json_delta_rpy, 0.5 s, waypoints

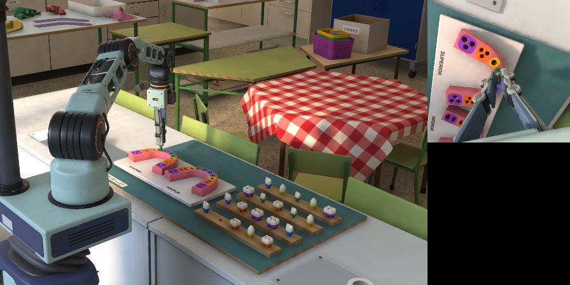R 583 412 95, 0 0 -100, 83 55 0, 11. Base. Camera -650 -1184 882, 63 68 -37, 74 -67 2

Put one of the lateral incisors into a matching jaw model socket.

{"arm": {"position": {"x": -0.2, "y": -1.0, "z": -17.1}, "grip": 0.05}}
